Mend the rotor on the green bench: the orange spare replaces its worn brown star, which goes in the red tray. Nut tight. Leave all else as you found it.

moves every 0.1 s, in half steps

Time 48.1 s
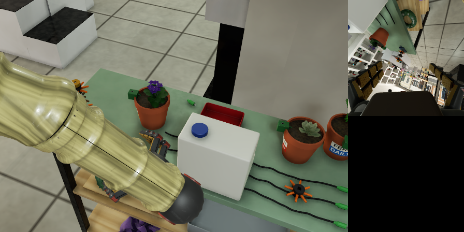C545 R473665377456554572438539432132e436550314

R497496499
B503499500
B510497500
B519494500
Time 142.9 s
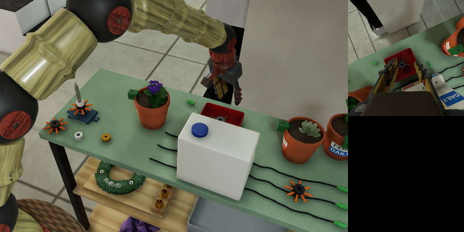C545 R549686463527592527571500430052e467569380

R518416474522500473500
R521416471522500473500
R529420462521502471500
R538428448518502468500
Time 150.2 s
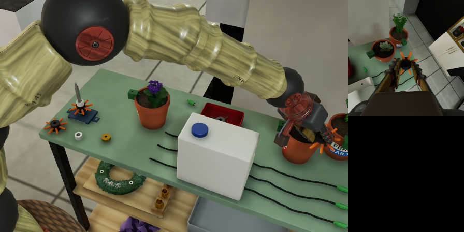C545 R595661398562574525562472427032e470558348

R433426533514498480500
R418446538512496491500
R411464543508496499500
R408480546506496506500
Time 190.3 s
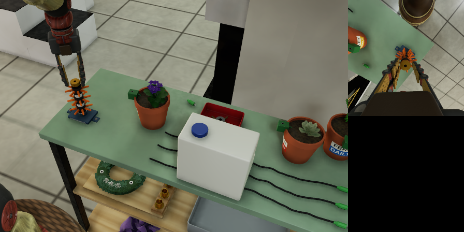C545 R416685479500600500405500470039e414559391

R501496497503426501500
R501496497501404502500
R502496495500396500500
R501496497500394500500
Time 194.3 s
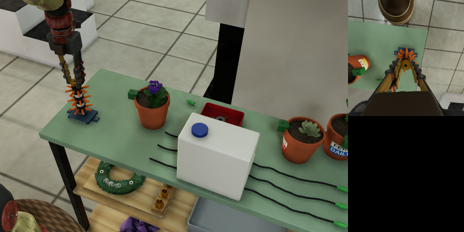C545 R417685480500600500403500524029e414559391

hold
R499496496500500500496
hold
R501496496500504500500
R501496496500522500500
R501496497500546500500
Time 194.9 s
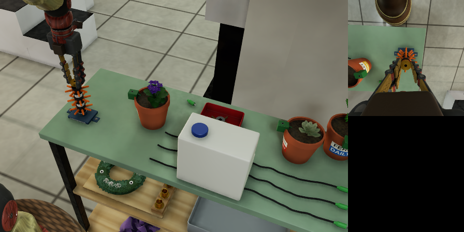C545 R417685480500600500406500535029e414559391

R501496497500574500500
R499496498500596500500
R499496498500604500500
R499496496500606500500
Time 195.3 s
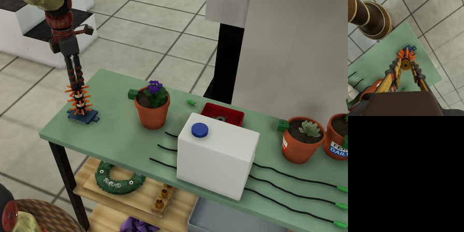C545 R417685480500600500452500588029e414559391

R499496496499606498500
R499496496499606498500
R501496496500608500500
R501496496501608502500
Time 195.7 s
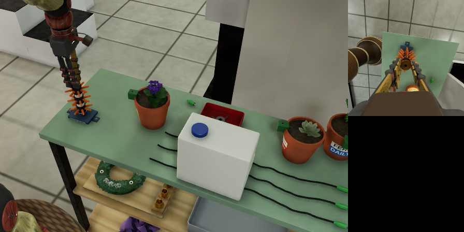C545 R417685480500600500531500595029e414559391

R501496496500606500500
R499496496500606500500
R499496496500606500500
R499496496500606500500
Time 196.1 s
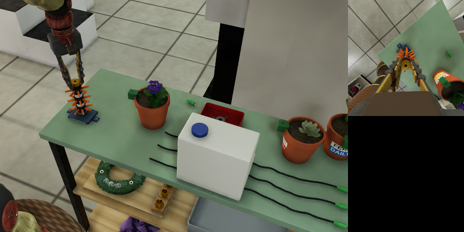C545 R417685479500600500590500544029e414559391

R499496496500606500500
R499496496500606500500
R499496496500608500500
R499496496500608500500
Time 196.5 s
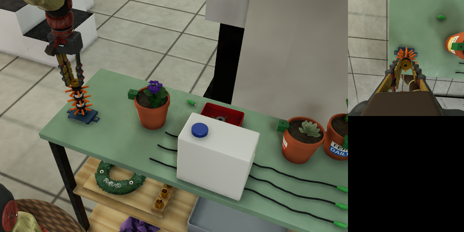C545 R417685479500600500594500465029e414559391

R499496496499606498500
R499496498499606498500
R499498498500606500500
R499498498502606499500
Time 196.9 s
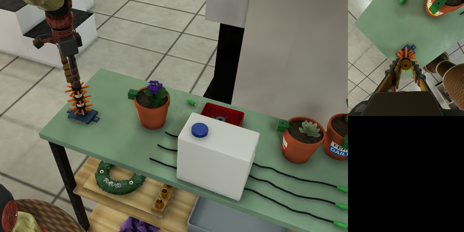C545 R417685479500600500539500408029e414559391

R499498498502606499500
R499498498500606500500
R499498498500608500500
R499498498500608500500
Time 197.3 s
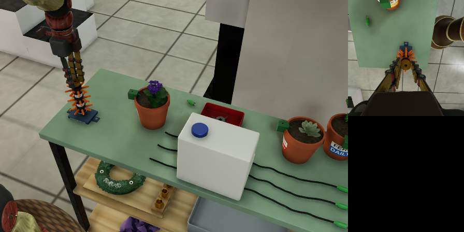C545 R417685479500600500460500408029e414559391

R499498498500606500500
R499498498499606498500
R499498498499606498500
R499498498500600500500
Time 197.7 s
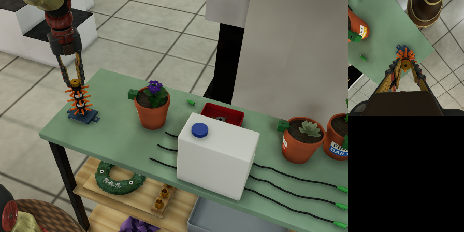C545 R416685479500600500407500464029e414559391

R501496496502562499500
R501496496502522499500
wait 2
R501496496500500500510
R501496496500500500509
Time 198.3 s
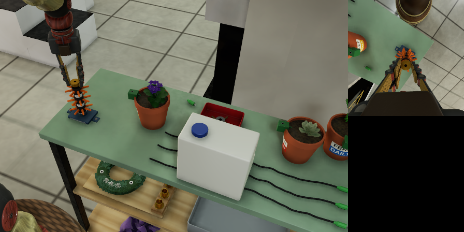C545 R417685479500600500402500482029e414559391

hold
R501496496500496500500
R501496496500478500500
R499496498500454500500
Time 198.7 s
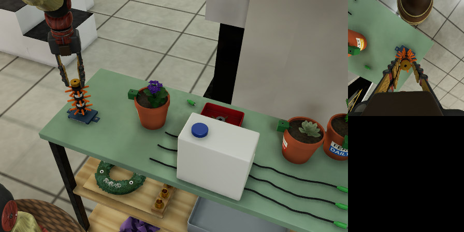C545 R416685479500600500403500475039e414559391

R502498499500426500500
R501498497501404502500
R501496497501394502500
R502494495500394500500
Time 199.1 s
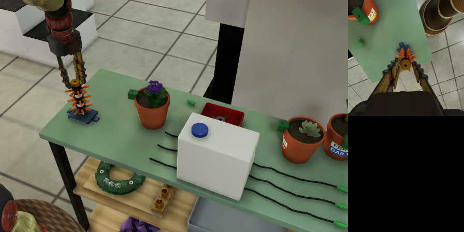C545 R416685479500600500439500420038e414559391

R501496496500394500500
R501496497501394502500
R501496497501394502500
R501496497500394500500
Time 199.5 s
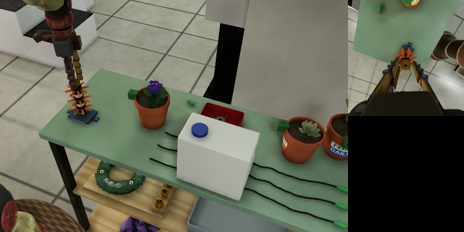C545 R417685479500600500515500401038e414559391

R501496497500394500500
R501496497501392502500
R501496497501392502500
R503498497500394500500
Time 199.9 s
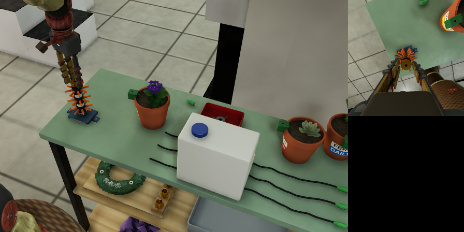C545 R417685479500600500582500443038e414559391

R501496497500394500500
R499496498500394500500
R501496497501394502500
R501498497501394502500
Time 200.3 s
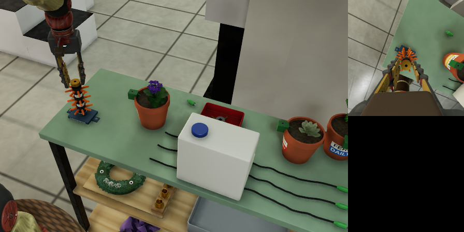C545 R417685479500600500598500520038e414559391

R501496497500394500500
R499496498500394500500
R499496498501394502500
R501496497501394502500
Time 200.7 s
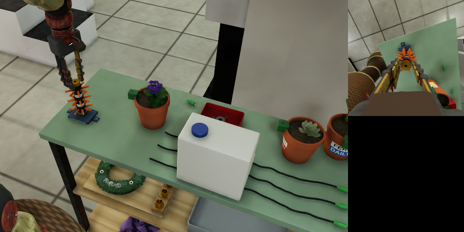C545 R417685480500600500553500585038e414559391

R501496497501394502500
R501496496502392499500
R501498496502392499500
R499496496501394502500
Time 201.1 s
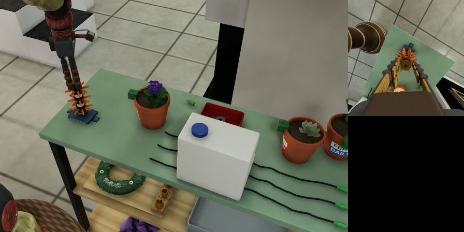C545 R417685479500600500475500597038e414559391

R499496498501394502500
R501496497500394500500
R501496496500394500500
R499496496501402502500
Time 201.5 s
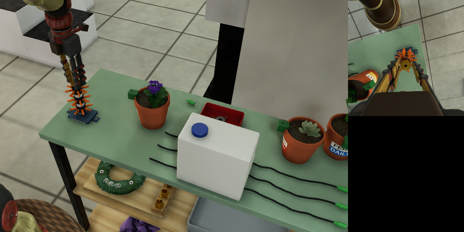C545 R416685479500600500413500549038e414559391

R501496496501438502500
R501496497500478500500
R501496497
hold
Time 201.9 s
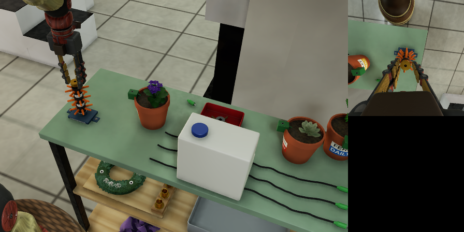C545 R416685479500600500403500523038e414559391

R501496497500500500487
hold
hold
hold
R501496496502504499500
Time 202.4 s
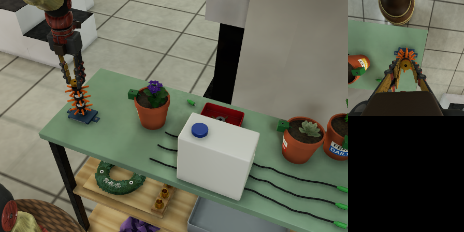C545 R417685479500600500403500523030e414559391

R501496496502522499500
R499496496500546500500
R499496498500574500500
R499496498500596500500
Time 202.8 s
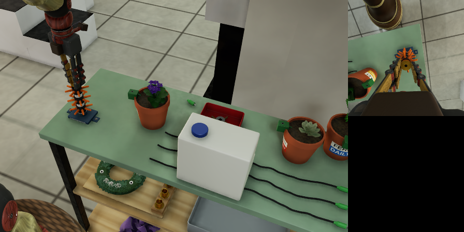C545 R417685479500600500421500561029e414559391

R499496498500606500500
R499496498500608500500
R499496498500608500500
R499496498500608500500
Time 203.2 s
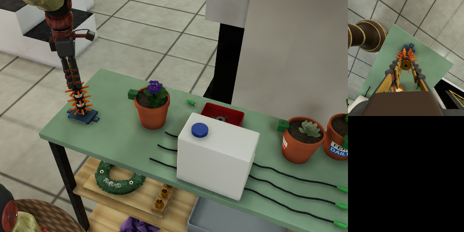C545 R417685479500600500490500599029e414559391

R501496497500608500500
R501496497500608500500
R501496497499606498500
R501496497499606498500
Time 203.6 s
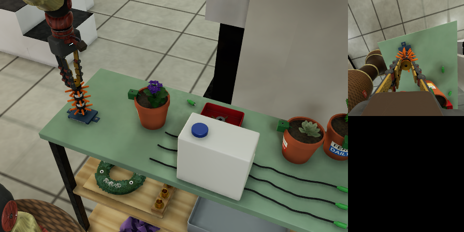C545 R417685479500600500565500576029e414559391

R501496497500606500500
R501496497502606499500
R501496497502608499500
R501496497500608500500
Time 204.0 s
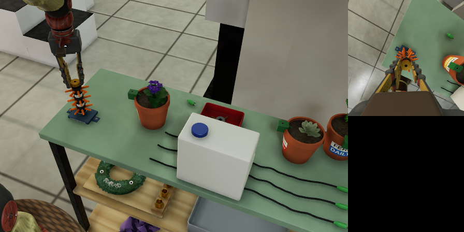C545 R417685479500600500600500505029e414559391

R501496496500606500500
R501496496499606498500
R501496496499606498500
R501496496499606498500
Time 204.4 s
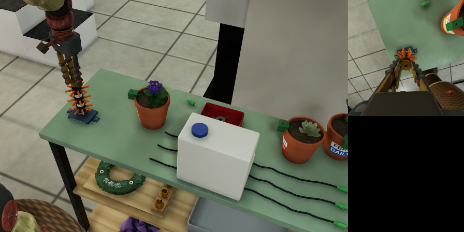C545 R417685479500600500573500431029e414559391

R501496496500608500500
R501496496500608500500
R501496496499606498500
R499496496499606498500
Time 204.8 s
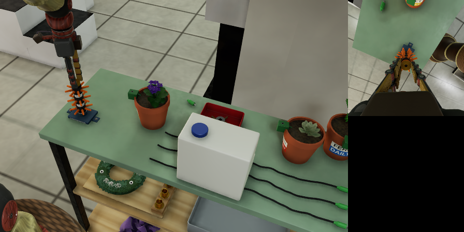C545 R417685479500600500500500400029e414559391

R499496496499606498500
R499496496500606500500
R499496496500606500500
R499496496500608500500
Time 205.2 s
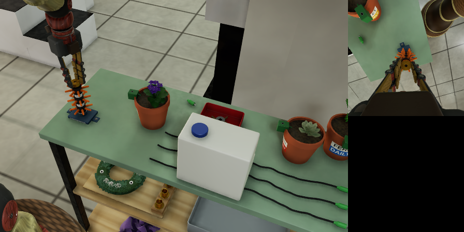C545 R417686479500600500428500431029e414559391

R499496496500608500500
R499496496499600498500
R499496496499562498500
hold
